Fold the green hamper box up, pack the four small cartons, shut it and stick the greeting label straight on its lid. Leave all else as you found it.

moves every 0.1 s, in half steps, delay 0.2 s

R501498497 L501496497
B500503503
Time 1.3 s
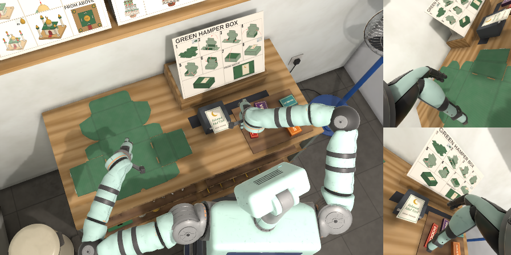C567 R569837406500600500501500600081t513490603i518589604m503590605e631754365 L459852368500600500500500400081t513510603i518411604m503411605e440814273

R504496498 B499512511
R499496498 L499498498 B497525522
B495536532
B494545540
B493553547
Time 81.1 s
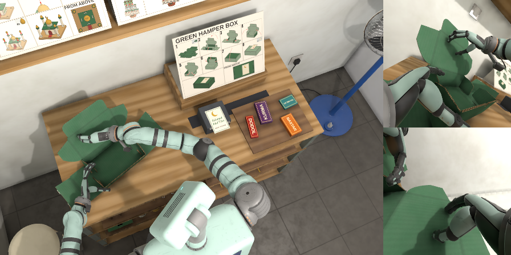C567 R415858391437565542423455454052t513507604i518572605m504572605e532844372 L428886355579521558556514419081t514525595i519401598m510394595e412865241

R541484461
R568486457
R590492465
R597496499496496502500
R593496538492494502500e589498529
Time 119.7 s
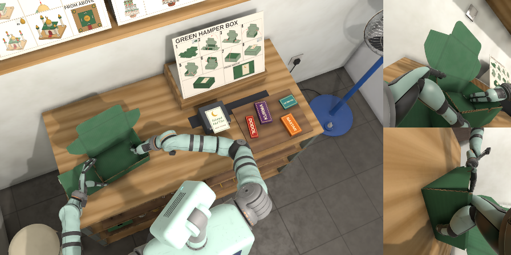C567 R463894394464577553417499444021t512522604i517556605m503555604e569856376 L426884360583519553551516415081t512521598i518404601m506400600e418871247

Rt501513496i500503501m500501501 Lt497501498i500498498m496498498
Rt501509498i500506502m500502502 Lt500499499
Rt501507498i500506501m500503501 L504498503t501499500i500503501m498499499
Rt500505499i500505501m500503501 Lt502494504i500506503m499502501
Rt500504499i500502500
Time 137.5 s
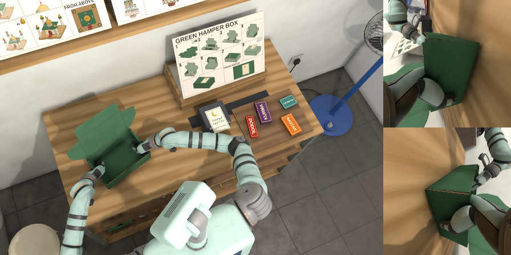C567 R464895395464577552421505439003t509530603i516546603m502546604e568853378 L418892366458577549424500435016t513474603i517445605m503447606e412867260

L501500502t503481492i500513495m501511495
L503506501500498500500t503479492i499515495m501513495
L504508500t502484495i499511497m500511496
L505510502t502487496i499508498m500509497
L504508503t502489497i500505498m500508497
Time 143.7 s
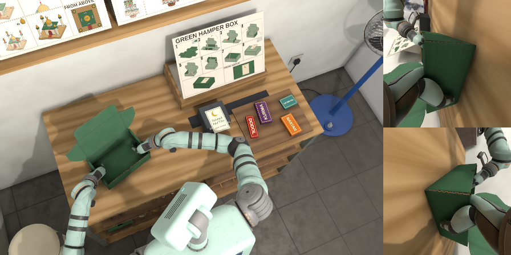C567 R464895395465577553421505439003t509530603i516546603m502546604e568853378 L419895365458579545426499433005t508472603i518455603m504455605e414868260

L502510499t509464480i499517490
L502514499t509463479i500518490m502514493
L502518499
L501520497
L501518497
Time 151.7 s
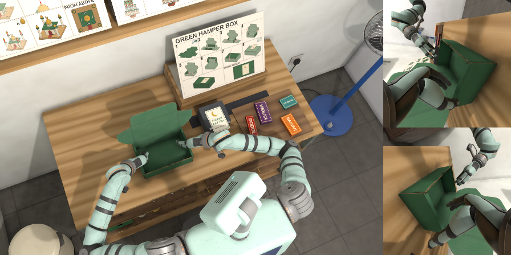C567 R520875394481584551403493475079t512494605i518586605m503585605e621856376 L465876373479583552410505456032t513483605i517438606m503438605e431852274

R553488515485534505500 L425470476495480485500
R565494527486532504500 L441472483494482483500
R583504541488528503500 L463476495493484479500
R593508549488526503500 L478478504492486477500
R597508552488526503500e570482470 L483478506492488477500
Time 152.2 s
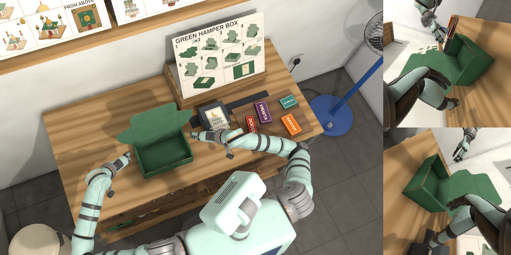C567 R537872399492591541401487509079t512494605i518586605m503585605e636854372 L447867367485589543423517439032t513483605i517438606m503438605e426842265

R595510553490526502500 L483478506491488476500
R594510551490526502500 L483478506491488476500
R593508549488526503500 L485478507493488477500
R594508551488526503500 L485480505493488477500
R594510551490526502500 L483480506493490475500
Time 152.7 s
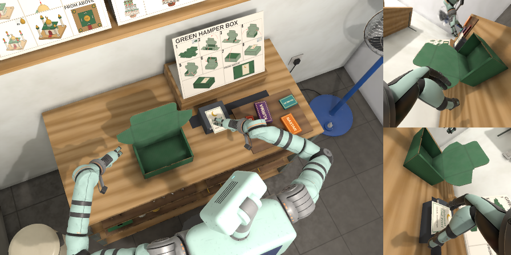C567 R561875412498594533406486532079t512494605i518586605m503585605e651848365 L442862368501594535435527429032t513483605i517438606m503438605e425840267

R594510551490526502500e531478477 L483480506491490476500
R594508551490526502500e527482478 L483480506491488476500
R596508550490526502500e522480485 L485480505493488477500
R594510551488526503500e515482491 L485480505493488477500
R594508551488526503500e509484496 L483480506491488476500
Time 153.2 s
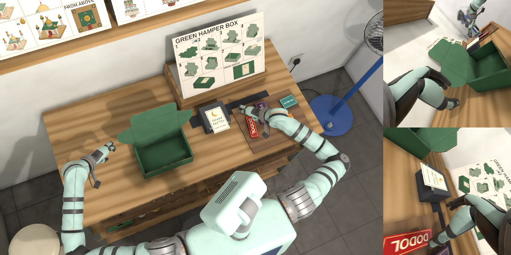C567 R588878427501598522418488556079t512494605i518586605m503585605e663840358 L438857370520594528450535420032t513483605i517438606m503438605e424837270

R593508549489526501500e504488500 L488486503494492483500
R594508551489526501500
R594508551490526502500
R594508551490526502500
R594510551490526502500 L501498497500500500500
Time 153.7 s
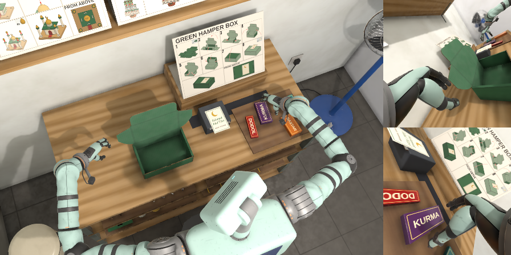C567 R614881441502599510434494575079t512494605i518586605m503585605e666836357 L435853372534591525463538415032t513483605i517438606m503438605e424836272

R593508549490526502500
R564504534494518501500
R524500513
hold
hold
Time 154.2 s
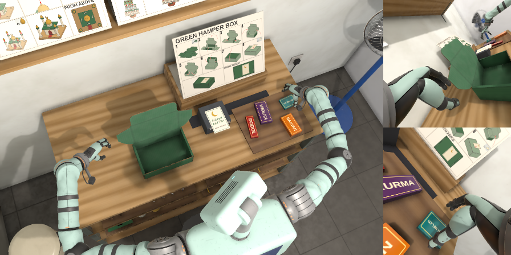C567 R638884454499600500453499588079t512494605i518586605m503585605e661836362 L435853372534591525463537415032t513483605i517438606m503438605e424836272

hold
hold
hold
R500494496
hold
hold
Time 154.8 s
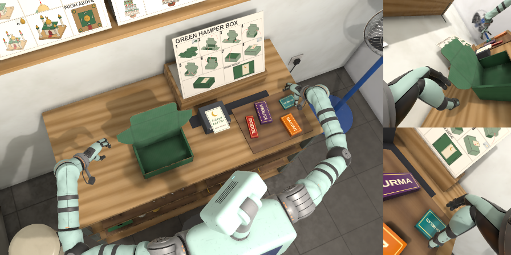C567 R638884454500600500453500588079t512494605i518586605m503585605e661836362 L435853372534591525463537415032t513483605i517438606m503438605e424836272

hold
R502526499498502501500t500504500i500498500m500496500
R504552500t500505500i500496500m500494500
R504550498
R501536497t500504500i500496500m500495501
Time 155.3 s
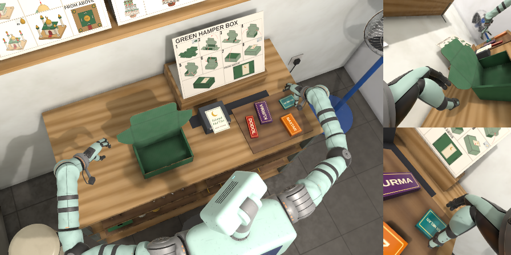C567 R638887454500600500454500589077t512495605i518585606m503585605e661837362 L435853372534591525463538415032t513483605i517438606m503438605e424836272

R501518497t500504500i500496500m500495500
R499504498t500504500i500496500m500495500
R499498498t500504500i500496500m500495500
Rt500504500i500496500m500495500
Rt500504500i500496500m500495500
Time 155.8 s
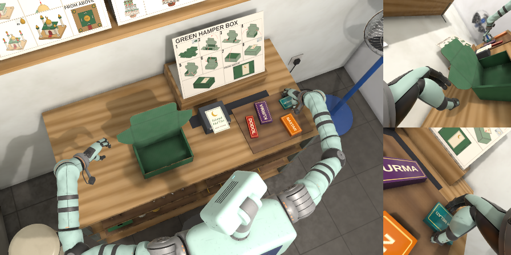C567 R639896454500600500454500589063t513502605i518578606m503576605e658842363 L435853372534591525463537415032t513483605i517438606m503438605e424836272

Rt500504500i500496500m500495500
Rt500504500i500496500m500495500
Rt500499500i500496500m500501500
Ri500496500m500501500
Ri500500499
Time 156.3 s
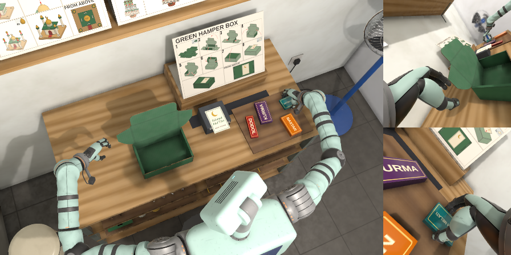C567 R639896454500600500454500589053t513506605i518572606m503570606e658842363 L435853372534591525463537415032t513483605i517438606m503438605e424836272

R501486497t500509500i500497500m500496500
R501470497t501517499i500493500m500494499
R501444497t501523497i499488499m500492498
R499428498t501520497i499487498
R499450498t501521497i499485498m500490498
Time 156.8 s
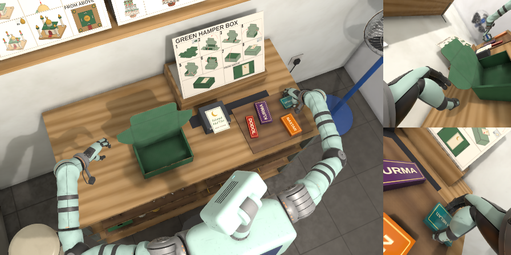C567 R639893454500600500454500589051t513507605i518570605m503570606e659840362 L435853372534591525463537415032t513483605i517438606m503438605e424836272

R499480498i500486498
hold
hold
R462492476500490500500
R422486455500480500500
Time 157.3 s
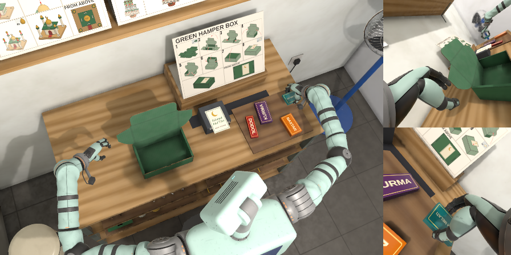C567 R639883454500600500454500589049t513507605i518569605m503569605e661835362 L435853372534591525463537415032t513483605i517438606m503438605e424836272

R410482449500478500500
R408484450500476500500
R408484450498476501500
R408484450498476501500
R408484450501476502500
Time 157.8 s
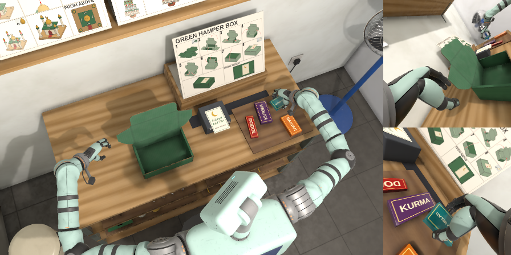C567 R620881445501600500440500580049t513507605i518569605m503569605e664834360 L435853371534591525463538415032t513483605i517438606m503438605e424836272

R407484448499476503500
R409484447498474501500
R408482450500474500500
R408484450499476503500
R408484450499476503500
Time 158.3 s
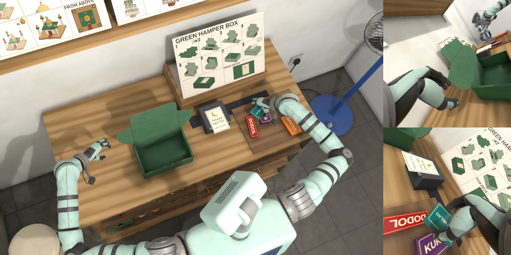C567 R595877431501600500424500565049t513507605i518569605m503569605e662834362 L435853372534591525463537415032t513483605i517438606m503438605e424836272

R408484450500476500500e459522530
R411484451500476500500e453524533
R411486451499476503500e449522533
R410490449499476503500
R411494451500476500500
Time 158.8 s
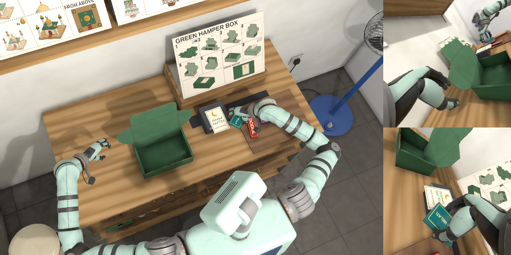C567 R569874418501600500411501546049t513507605i518569605m503569605e652839370 L435853372534591525463537415032t513483605i517438606m503438605e424836272

R411496451500476500500
R411498451499476503500
R411500451499476503500
R414502458500474500500e421522519
R420502465500470500500
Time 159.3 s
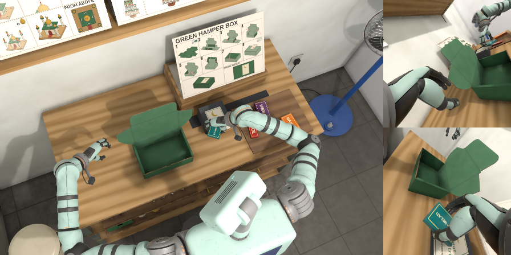C567 R544873404500600500403500524049t513507605i518569605m503569605e635844379 L435854372534591525463537415032t513483605i517438606m503438605e424836272

R426500468501468502500t500522497m501492499
R430500473501466502500
R431500475499464503500
R429502476499464503500
R430508477501466502500
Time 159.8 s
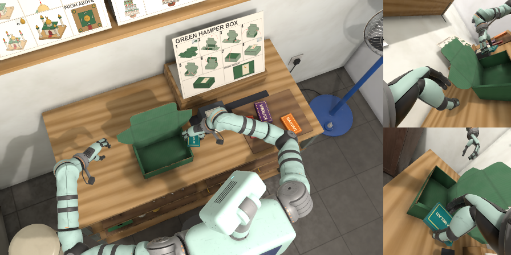C567 R521874395501600500400501495049t512508604i518569605m503569605e614846383 L435854372534591525463537415032t513483605i517438606m503438605e424836272

R434518478501468502500
R453544484501476502500
R473566490501486502500
R491574495
R499572498
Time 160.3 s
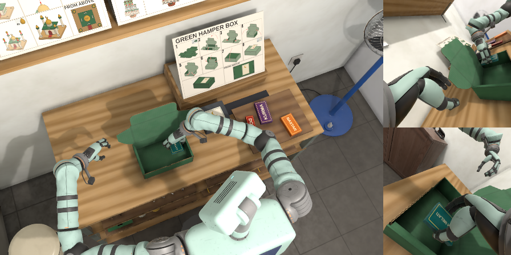C567 R503881389500600500407500464049t512508604i518569605m504569605e593848382 L435854371534591525463538415032t513483605i517438606m503438605e424836272

R504552498
R504528498
R503510501
hold
hold
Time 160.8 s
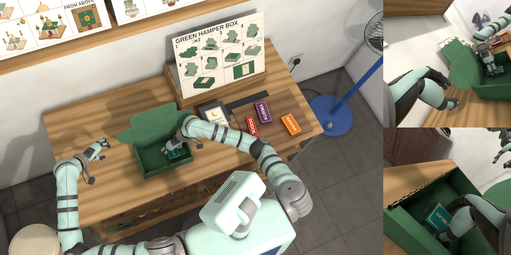C567 R501897388500600500407500462049t512508604i518569605m504569605e591855377 L435853372534591525463538415032t513483605i517438606m503438605e424836271

Rt502521497
hold
Rt501511499i500493499m500495499
Rt499500500i500500501m500499500
R504494500t500499500i500501500m500501500
R504486500t500499500i500502500m500502500
R504460498t500499500i500502500m500502500
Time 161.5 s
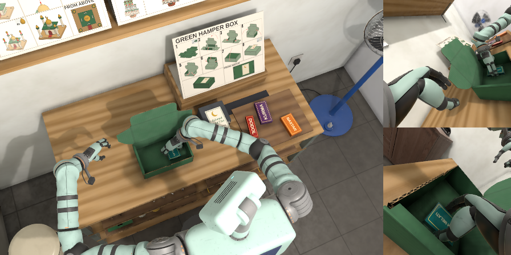C567 R501897389500600500407500462052t512506604i518570606m504570605e591855377 L435854372534591525463538415032t513483605i517438606m503438605e424836272

R504424498t500498500i500503500m500503500
R514406502t500493500i500508500m500508500e507462525
R534410506t500495500m500507500e524464524
R560434514499502498500e548474522
R586468524499506498500t501499500
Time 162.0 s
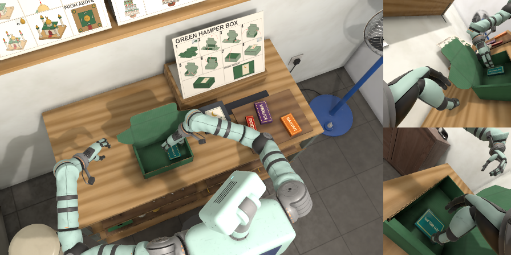C567 R503881389500600500407500462063t512501605i518577606m504576605e593849381 L435854371534591525463538415032t513483605i517438606m503438605e424836272

R600490531500506500500
R603496532500506500500
R603498532497506499500
R601498532497506499500
R602498534499506498500
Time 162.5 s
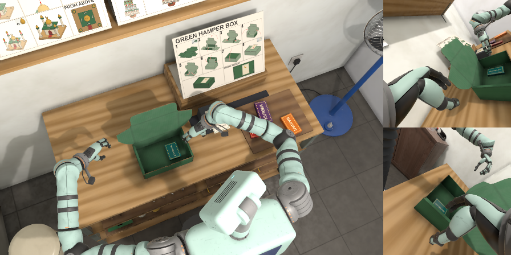C567 R530874398500600501405500468068t513499604i518579605m504579605e618845383 L435853372534591525463538415032t513483605i517438606m503438605e424836271

R602498534499506498500e572492480
R602498534499506498500
R602498534499506498500
R602498534500506500500
R600498535500504500500
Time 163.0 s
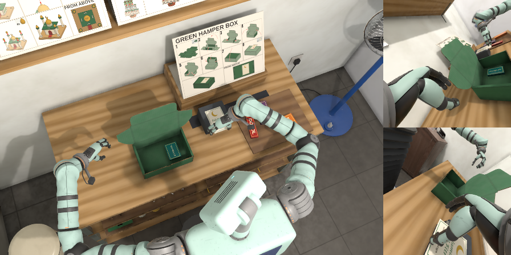C567 R557874407500600500404500474068t513499604i518579605m504579605e640842377 L435853372534591525463538415032t513483605i517438606m503438605e424836272

R597508534499504498500
R592526532499506498500
R590540531499506498500
R589546529500506500500
R567536522
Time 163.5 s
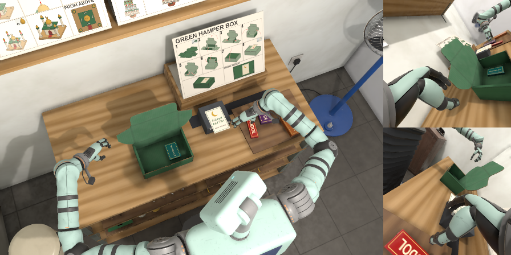C567 R581878416500600500402500478068t513499604i518579605m504579605e651839371 L435853372534591525463538415032t513483605i517438606m503438605e424836272

R530516508501502497500
hold
R499496498
hold
hold
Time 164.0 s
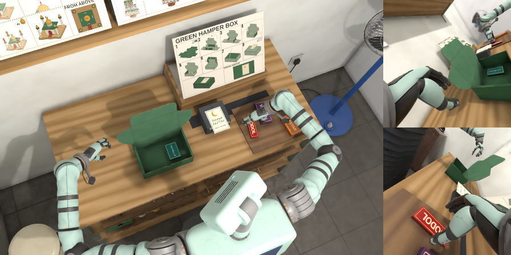C567 R592885420500600500402500481068t513499604i518579605m504579605e655840367 L435853372534591525463537415032t513483605i517438606m503438605e424836272

R504524498t500503500i500497500m500497500
R505548497501502502500t500505500i500495500m500495500
R504548498t500505500m500495500
R502536499t500505500i500495500m500495500
R501520497t500505500i500495500m500495500e489520496
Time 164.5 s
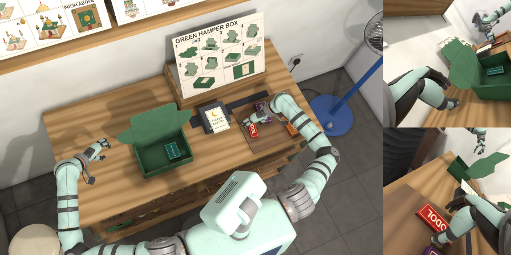C567 R593892420500600500402500481061t513502604i518576605m504576605e654843366 L435853372534591525463537415032t513483605i517438606m503438605e424836272

R501506497t500505500i500495500m500495500
Rt500505500i500495500m500495500
Rt500505500i500495500m500495500
Rt500504500i500495500m500495500
Rt500504500i500495500m500495500
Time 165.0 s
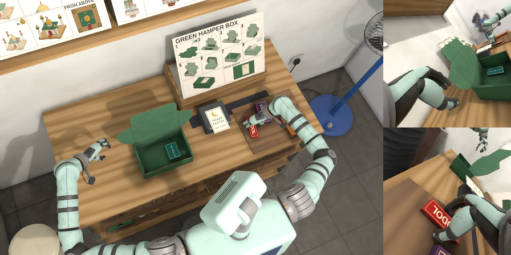C567 R593896420500600500402500481047t513509604i518569605m504568605e653847365 L435853372534591525463538415032t513483605i517438606m503438605e424836272

Rt500504500i500495500m500495500
Rt500504500i500495500m500495500
Rt500504500i500495500m500495500
Rt500501500i500495500m500494500
Rt500504499i500498499m500499499
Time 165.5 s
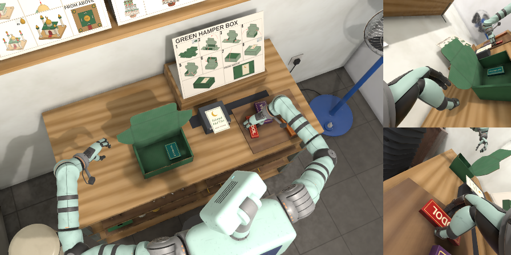C567 R593896420500600500402500481034t513514605i518561605m504561606e653847365 L435853372534591525463538415032t513483605i517438606m503438605e424836272

Rt500512498i499494498m500497498
Rt501521495i499490497m500495497
R501496497t501521495i499488497m500494498
R501486497t502521495i500487497m500493498
R499470498
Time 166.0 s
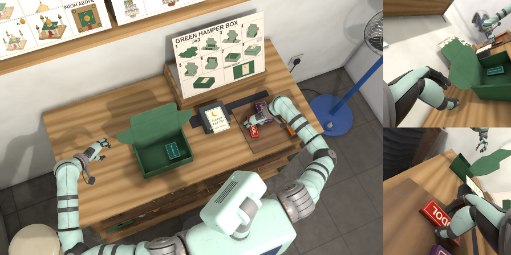C567 R593896420500600500402500481031t513516604i517559605m504560605e653847365 L435853372534591525463537415032t513483605i517438606m503438605e424836272

R499444498
R501428497
R501450497
hold
R500496500
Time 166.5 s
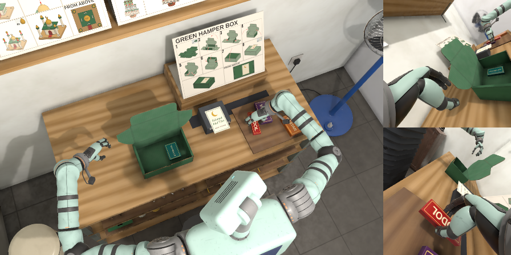C567 R593884420500600501402500481031t513516604i518559605m503560605e655841366 L435853372534591525463538415032t513483605i517438606m503438605e424836272

hold
R496494495
R464474484500498500500
R430456473500496500500
R414450467500494500500
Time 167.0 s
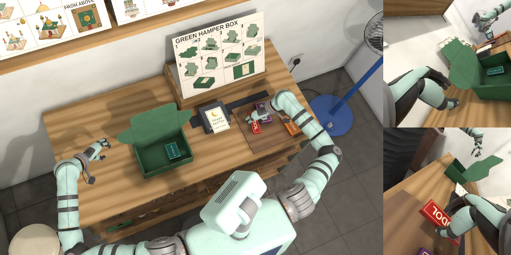C567 R592883419500600500402500481031t513516604i518559605m503560605e655841366 L435853372534591525463537415032t513483605i517438606m503438605e424836272

R410456467500494500500
R407472466500494500500
R403484463499494503500
R403490463499494503500
R403492463500494500500
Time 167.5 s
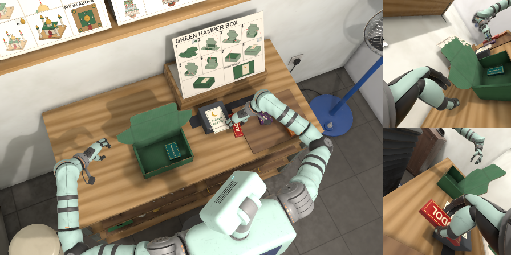C567 R567873411501600500403501476031t513516604i518559605m503560605e647839374 L435854372534591525463537415032t513483605i517438606m503438605e424836272

R402496464501494502500e426520526
R402500464501494502500e421524519
R403506463501494502500
R404510465501494502500
R405508467501494502500
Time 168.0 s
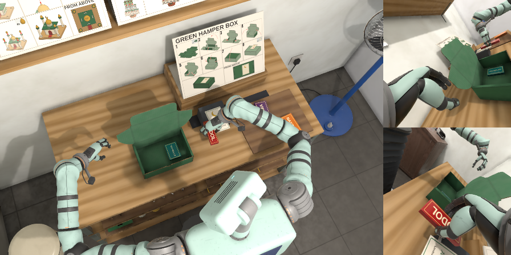C567 R539873401501600500405501470031t513516604i518559605m503560605e628843382 L435853372534591525463537415032t513483605i517438606m503438605e424836272

R403502468501494502500
R403498466501494502500
R406502469501494502500
R425528476
R446556483499498503500
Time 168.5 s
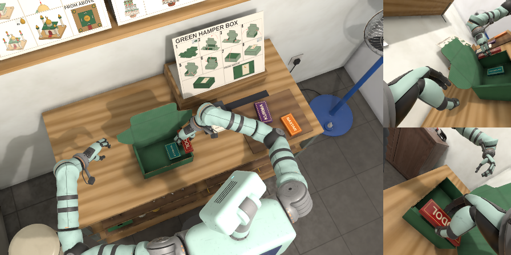C567 R511875392501600500407501464031t513516604i518559605m503560605e604845384 L435854372534591525463537415032t513483605i517438606m503438605e424836272

R473572490
R494574496501500502500
R504554498
R504530500
hold
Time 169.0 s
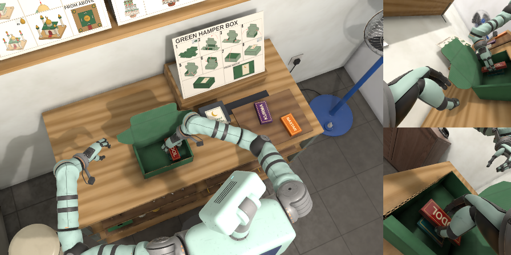C567 R501892389500600499407500462031t513516604i518559605m503560605e591852379 L435854372534591525463538415032t513483605i517438606m503438605e424836272

R502500499
R504498498
hold
Rt501516497i499490498m500495499
R504498500t500505499i500497499m500498499
R504496500502498499500t500499500i500501500m500501500
R504492500t500499500m500501500
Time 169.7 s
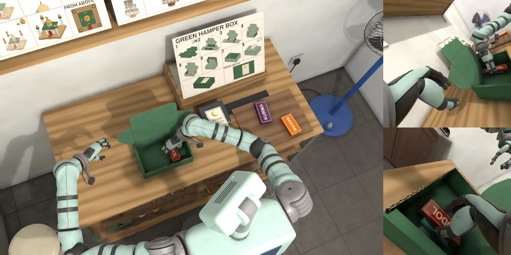C567 R501894389500600500407500462031t513516604i518559605m503560605e591854378 L435854371534591525463538415032t513483605i517438606m503438605e424836272

R504478498500500500500t500498500i500502500m500502500
R504440498t500498500i500502500m500502500
R509408500t500495500i500507500m500506500
R539416508503502501500t500490500i500511500m500511500e531470523
R572440517504504503500t500486500i500515500m500515500
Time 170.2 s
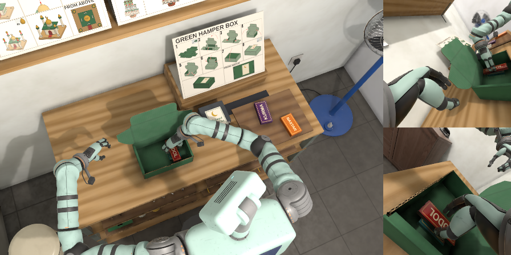C567 R501888389500600500408500462036t513513604i518562605m503562605e592851380 L435854372534591525463538415032t513483605i517438606m503438605e424836272

R594468527504504503500t500484500i500517500m500517500
R605488531505504502500t500487499m500514500
R607496532506504499500i500508500
R606496532504504500500
R602496539505504502500t500499500e582498482
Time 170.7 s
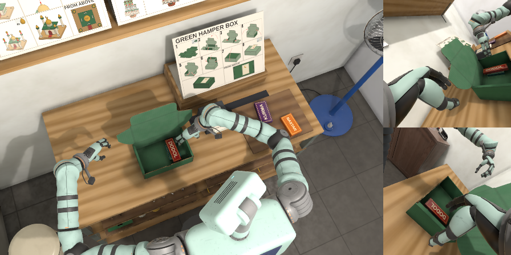C567 R521875395498600505406500465076t512495604i518583606m503583605e611846383 L435853372534591525463538415032t513483605i517438606m503438605e424836272

R601496546e573496481
R601496550504502500500
R601496550504504500500
R601498550504504500500
R598502549504504500500
